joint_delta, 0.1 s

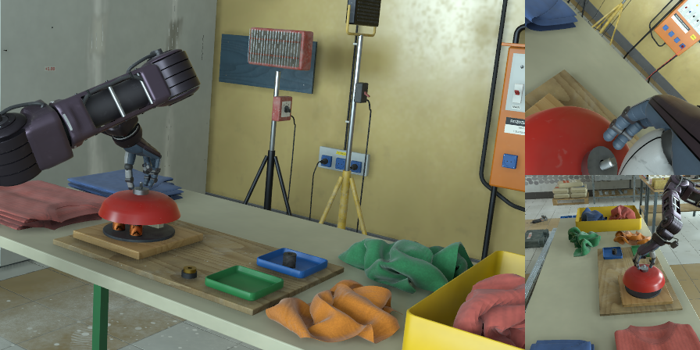R joints 116 22 -118 105 69 -66 94, 538 -23 146, 1 -1 -100, 100 -6 1, 39, tips 13 13 104, 20 65 105, 5 66 105, -8 34 55, -18 33 49. Torso joints 565. Base. Camera -644 -1062 505, 84 51 -20, 53 -84 7

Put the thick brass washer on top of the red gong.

R527502503501531497484499t499500500i500500500m500500500r500500500l500500500 B500500500
